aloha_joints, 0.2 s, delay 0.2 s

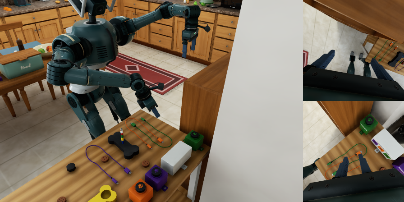R joints 103 46 -114 99 -81 49 -5, 532 -163 180, 26 34 -90, 80 -60 1, 32. L joints 117 34 -103 76 -69 98 -139, 526 207 364, 0 0 -100, 0 -100 0, 110. Torso joints 389. Base. Camera 951 -886 820, -43 70 -56, 85 52 0
[2.047, 0.595, -1.798, 1.326, -1.202, 1.712, -2.428, 1.00, 1.799, 0.809, -1.995, 1.720, -1.417, 0.850, -0.088, 0.29, 0.389, 0.000, 0.000, 0.000]

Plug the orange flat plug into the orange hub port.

[2.047, 0.595, -1.798, 1.326, -1.202, 1.712, -2.428, 1.00, 1.730, 0.776, -2.059, 1.875, -2.088, 0.810, 1.005, 0.29, 0.389, 0.000, 0.000, 0.000]
